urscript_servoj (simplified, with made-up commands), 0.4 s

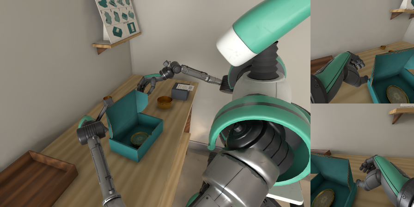R joints 27 52 -13 117 61 -53 46, 552 -180 180, 17 64 -75, 98 -7 16, 32, tips 15 23 124, 21 70 125, 4 70 126, -12 70 121, -28 72 109. L joints 49 57 -39 108 72 -44 43, 572 138 175, 6 -65 -76, -99 7 -14, 31, tips 15 -24 124, 21 -70 125, 4 -70 125, -13 -71 121, -28 -72 109. Torso joints 218. Base. Camera 129 546 628, 37 -77 -52, -90 -43 -1
right: servoj([0.4753, 0.9116, -0.2354, 2.0375, 1.0723, -0.9181, 0.8102])
right: rq_move(171)
right: set_thumb([0.015, 0.023, 0.124])
right: set_index([0.021, 0.070, 0.125])
right: set_middle([0.004, 0.070, 0.126])
right: set_ring([-0.012, 0.070, 0.121])
right: set_little([-0.028, 0.072, 0.109])
left: servoj([0.8603, 0.9924, -0.6862, 1.8883, 1.2617, -0.7751, 0.7496])
left: rq_move(173)
left: set_thumb([0.015, -0.024, 0.124])
left: set_index([0.021, -0.070, 0.125])
left: set_middle([0.004, -0.070, 0.125])
left: set_ring([-0.013, -0.071, 0.121])
left: set_little([-0.028, -0.072, 0.109])
set_torso([0.218])
set_base([0.000, 0.000, 0.0000])

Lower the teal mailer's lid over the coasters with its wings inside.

right: servoj([0.5338, 0.8148, -0.3313, 2.0699, 0.9011, -0.9427, 0.9072])
right: rq_move(173)
right: set_thumb([0.015, 0.024, 0.124])
right: set_index([0.020, 0.070, 0.125])
right: set_ring([-0.012, 0.070, 0.122])
left: servoj([0.8704, 0.8968, -0.7258, 1.9321, 1.0693, -0.7854, 0.8909])
left: rq_move(172)
left: set_thumb([0.015, -0.023, 0.124])
left: set_index([0.021, -0.070, 0.126])
set_base([0.000, 0.000, -0.0003])
